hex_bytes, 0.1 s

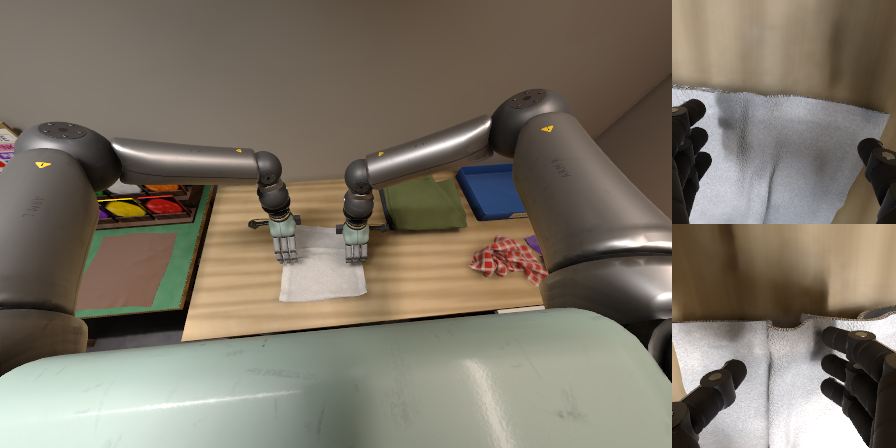R 58 673 324, 1 100 -5, 8 -5 -100, 58, tips 0 -39 145, 23 37 147, 0 37 146, -23 37 147. L -157 670 346, 0 100 -6, -8 6 100, 118, tips 0 68 145, 23 -67 147, 0 -68 147, -23 -67 147. Base. Head -5 58. Camera 1484, 0 85 53, 100 0 0

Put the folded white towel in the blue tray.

80C8107F480080080078D8007E680080080D80080081A80080080D8007F77D87F58008008002738007DA800800826800800826800800826800800800800800800
